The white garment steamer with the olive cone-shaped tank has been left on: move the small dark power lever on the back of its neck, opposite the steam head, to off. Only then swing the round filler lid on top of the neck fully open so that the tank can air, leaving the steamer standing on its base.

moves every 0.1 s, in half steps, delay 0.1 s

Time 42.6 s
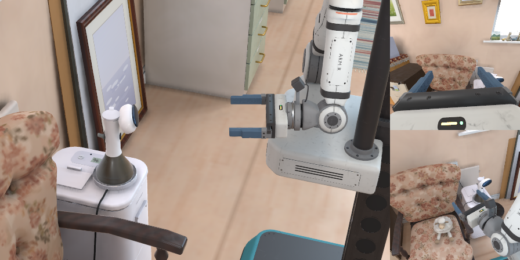C535 R525716567400507507506491599110e587625597

hold
R494502505500502498500
R485506509501504494500
R466514519503506486500
R445520533504508476500
R432526546503510470500
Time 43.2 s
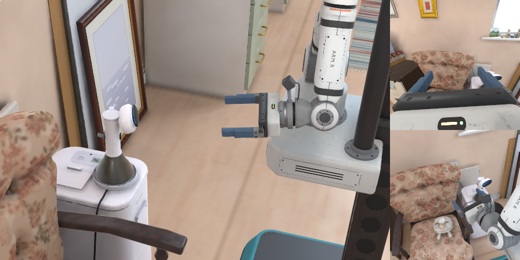C535 R520718570402515511509489599110e585625599

R427528557503510466500
R425530563503510464500
R426528571501508464500
R431530578501504464500
R437530584501500464500
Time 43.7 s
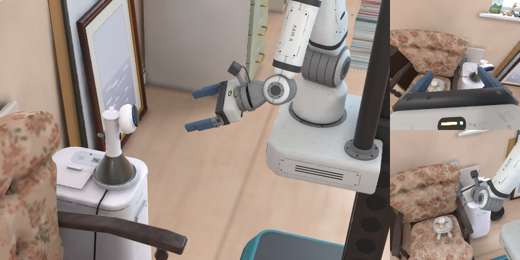C535 R499726586413545519512483598110e578621614

R445530587499498466500
R450532591499498468500
R454534592499494468500
R456536592497492470500
R458534592494490472500
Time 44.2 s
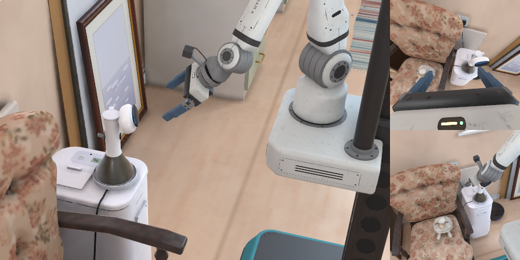C535 R484735610430569516503481598110e575619626

R458534590492488475500
R454532588490486479500
R451532587488486481500
R449530587486484483500
R443524583485482489500
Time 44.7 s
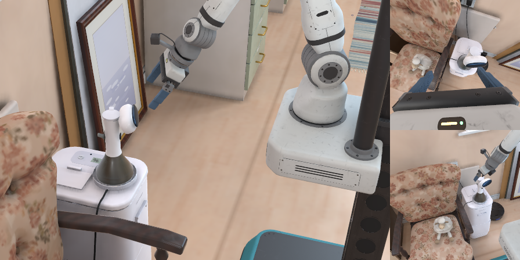C535 R471744634445584501487491599110e563621635

R441522584485482493500
R439520582486482495500
R437520580484480497500
R435520580484480499500
R435522580484482501500
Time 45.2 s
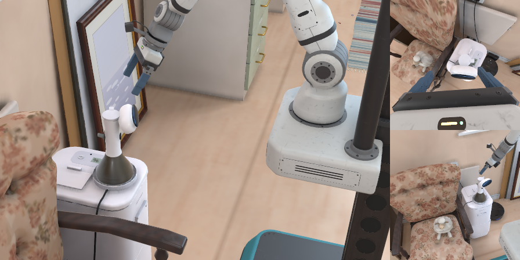C535 R455750656452585478469507595110e545630650

R436524576484482501500
R436530574482480504500
R434536572482478506500
R434544566482478506500
R433550558480478506500
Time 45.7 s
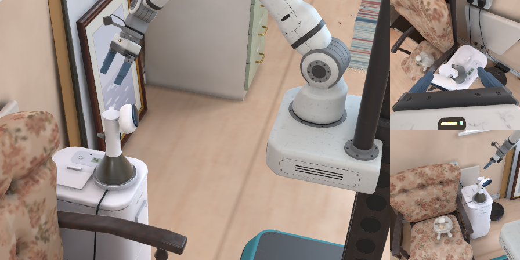C535 R437759677457579456451521584110e527649669

R436562544478476506500
R439574532477474508500
R447582511477474510500
R457586494477474510500
R472578482479478508500
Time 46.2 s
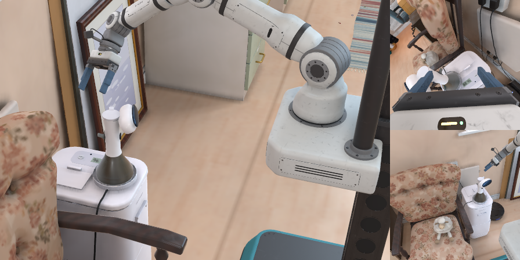C535 R421778685467565431431533564110e510686685

R484566477480482506500
R494546478486486505500
R501530484492492505500
R501514492496496502500
hold
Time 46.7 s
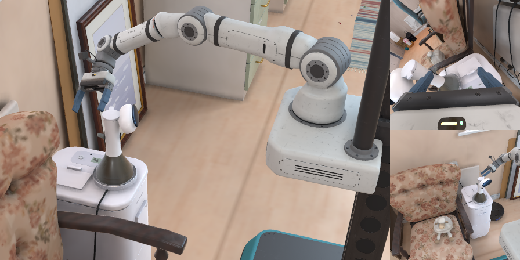C535 R418792680475554419421537549110e505717687

hold
hold
hold
R499504488
R498508474498502502500
R496512458
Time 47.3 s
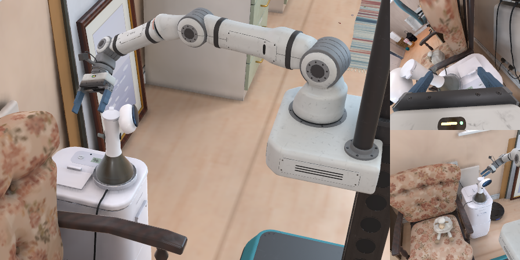C535 R418792679475553419421537549110e505718687

R495516448500504500500
R497520444
R498522450500504500500
R497524466
R498526482
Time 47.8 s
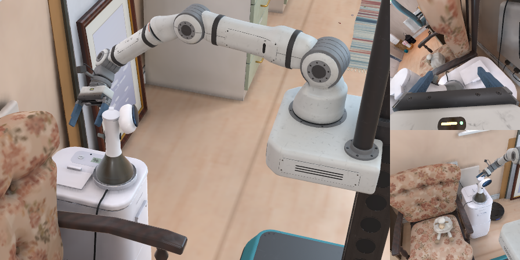C535 R417797666472553419422537551110e502712681

R497524494
R498518498
R498516500
R500514500
hold
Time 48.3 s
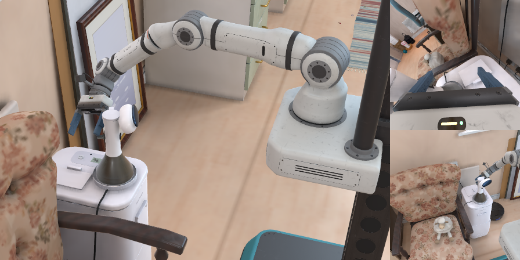C535 R417803664472552420423537551110e502717680

R500500500
hold
R500500500
hold
hold
R496488502
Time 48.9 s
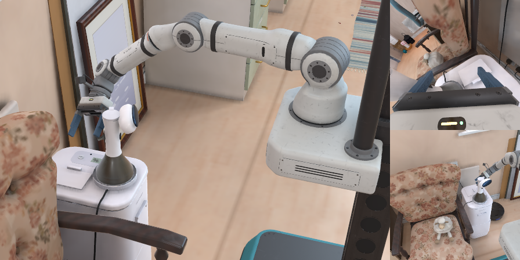C535 R417804664472552420423537551110e502718680

R495476507502500502500
R497468514505496506500
R502468524507492507500
R505474530511490509500
R509478529513490513500
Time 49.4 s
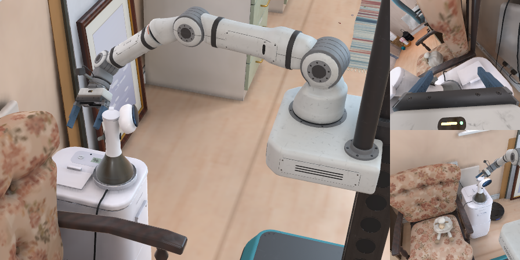C535 R416798668473555421419532550110e502715681

R512480525511490513500
R514482521511490511500
R514482517511488511500
R515484511513488511500
R517486507511488511500
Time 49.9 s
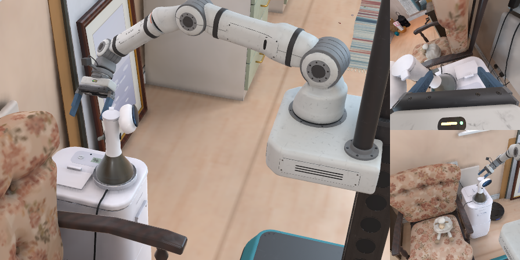C535 R419793674474560424412517544110e504707683

R518486502511488511500
R518488500511490511500
R518486498511490509500
R518482494509490507500
R515478493509492507500
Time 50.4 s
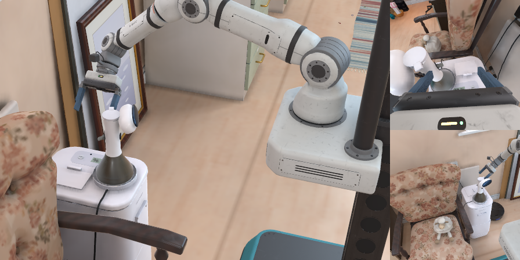C535 R424789674475565428407504536110e506696683

R512474495
R508474495502498502500
R502476498
R500474496
R501468494
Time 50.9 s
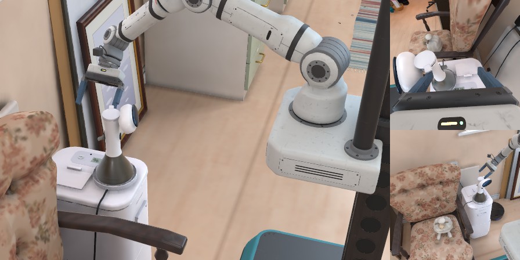C535 R426783673475567430406499533110e507688681

R501460490
R501458484
R502462480
R502466474
R503468470
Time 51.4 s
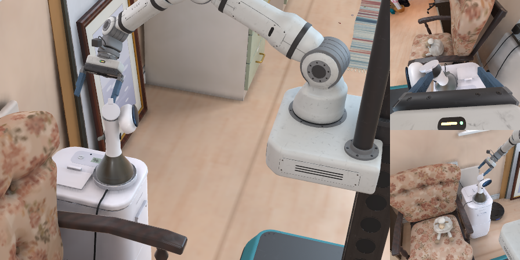C535 R426773669475567430406500533110e509680678

R503472466
R503478462
R502486460
R502492460
R503496466
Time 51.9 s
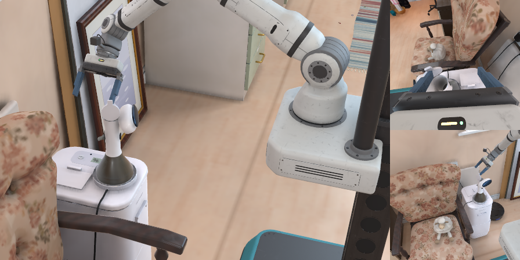C535 R427767659475567430406500533110e510672672

R504500472
R502502478
R501502484
R499502492
hold
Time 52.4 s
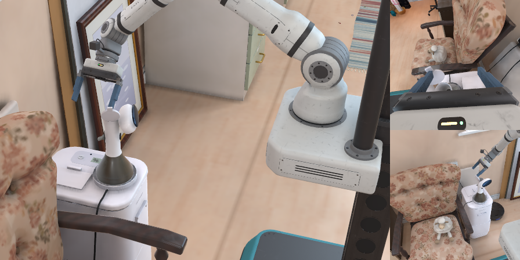C535 R428767652475567430406500533110e510669669

R500500498
hold
hold
R499498510
R498492524
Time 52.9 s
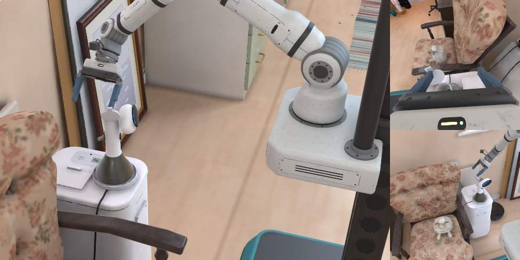C535 R427767652475567430406500533110e510669669

R498484546
R499474562
R500464572
R501458574
R502462564
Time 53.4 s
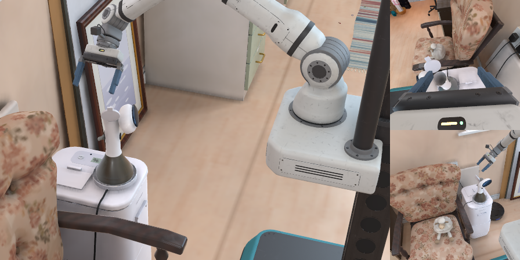C535 R427761667475567430406500533110e512670675

R503470552
R501480534
R500488520
R499494510
hold
